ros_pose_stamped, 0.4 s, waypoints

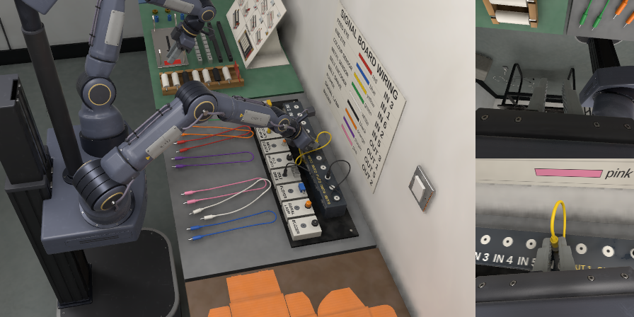R 750 5 100, 69 13 -71, 18 -98 0, 10. L 320 404 217, -56 0 -83, 1 -100 0, 22. Base. Camera 213 -1123 1328, 16 66 -73, 98 -21 3
right_pose: {position: {x: 0.7500, y: 0.0053, z: 0.0998}, orientation: {x: -0.921, y: -0.085, z: -0.378, w: 0.037}}
right_gripper: {position: 0.0103}
left_pose: {position: {x: 0.3199, y: 0.4036, z: 0.2173}, orientation: {x: 0.955, y: 0.003, z: -0.295, w: 0.001}}
left_gripper: {position: 0.0221}
base: {forward: 0.0000, left: 0.0000, turn_left: 0.000}

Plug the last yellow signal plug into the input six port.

right_pose: {position: {x: 0.7498, y: 0.0043, z: 0.0879}, orientation: {x: -0.922, y: -0.085, z: -0.377, w: 0.035}}
right_gripper: {position: 0.0004}
left_pose: {position: {x: 0.3202, y: 0.4033, z: 0.2175}, orientation: {x: 0.955, y: 0.003, z: -0.295, w: 0.001}}
base: {forward: -0.0001, left: -0.0001, turn_left: 0.000}
